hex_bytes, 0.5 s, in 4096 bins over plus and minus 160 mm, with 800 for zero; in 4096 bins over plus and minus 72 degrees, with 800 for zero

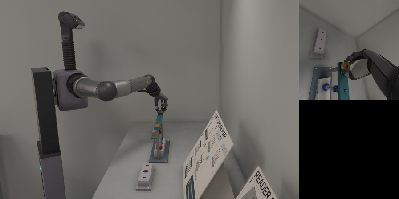R 42 416 1614, -1 100 -1, 72 2 69, 21, tips 12 23 104, 21 56 105, 5 56 105, -8 34 49. Base. Camera 604, -1 21 98, 100 4 0

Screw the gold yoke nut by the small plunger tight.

7F67FD8007F8804E4AEC88087E58088038118058008008008008077F4800800800
